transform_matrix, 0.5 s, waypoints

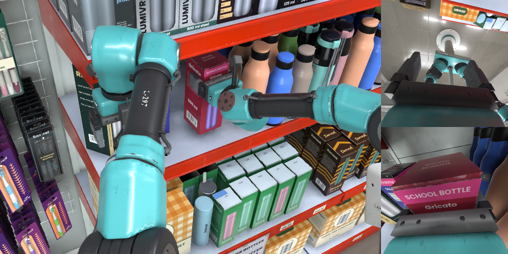R 720 -86 1249, 99 17 0, 17 -99 1, 81. L 482 221 1351, 0 0 -100, 8 -100 0, 94. Camera -139 371 1952, 66 -32 -68, -40 -92 5
right matrix: 0.002 0.167 0.986 0.720 0.006 -0.986 0.167 -0.086 1.000 0.005 -0.003 1.249; gripper: 0.081
left matrix: 0.997 0.078 0.000 0.482 0.078 -0.997 -0.002 0.221 0.000 0.002 -1.000 1.351; gripper: 0.094

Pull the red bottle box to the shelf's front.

right matrix: 0.002 0.098 0.995 0.667 0.006 -0.995 0.098 -0.077 1.000 0.006 -0.002 1.231; gripper: 0.079
left matrix: 0.997 0.078 0.001 0.482 0.078 -0.997 -0.002 0.221 0.000 0.002 -1.000 1.351
